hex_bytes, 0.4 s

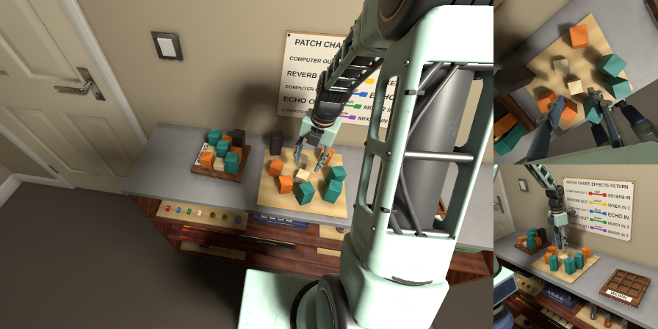R 198 608 457, -1 100 -1, 87 0 -49, 58. Base. Camera 1569, 0 81 59, 100 0 0

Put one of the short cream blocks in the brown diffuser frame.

84583584A7FD801817944800800800
